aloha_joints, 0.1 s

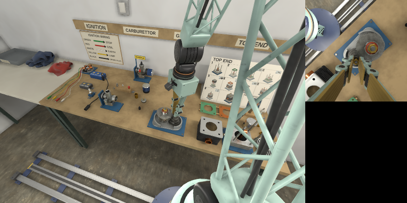R joints 9 16 142 0 23 -105, 465 -69 123, 0 0 -100, 100 9 0, 16. Torso joints 38. Base. Camera 58 187 669, 67 -20 -71, -29 -96 0
[0.160, 0.276, 2.474, 0.008, 0.395, -1.827, 0.09, 0.038, 0.000, 0.000, 0.000]

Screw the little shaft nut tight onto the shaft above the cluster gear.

[0.161, 0.276, 2.475, 0.013, 0.393, -1.466, 0.00, 0.038, 0.000, 0.000, 0.000]
